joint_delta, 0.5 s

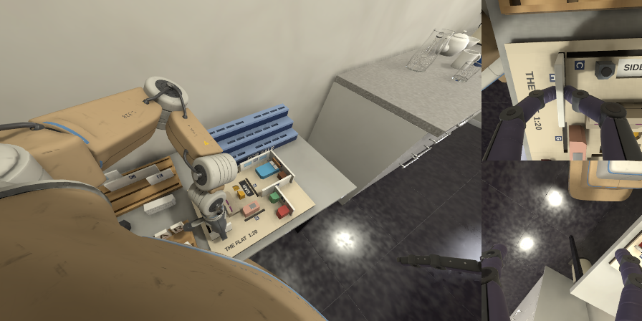R joints 127 49 -117 137 -74 17 85, 281 -303 279, 0 0 -100, 0 100 0, 126, tips 0 -74 146, 0 74 147. L joints 78 20 -118 130 -69 -29 75, 196 177 75, -2 -4 -100, 53 84 -4, 1, tips 0 8 145, 0 -10 146. Torso joints 559. Base. Head 29 52. Camera 84 35 662, 54 30 -79, 48 -88 0

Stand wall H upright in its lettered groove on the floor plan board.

Rt500500500i500500500 L482504495479512488474499t500475485i500539473 B500500500 E499500
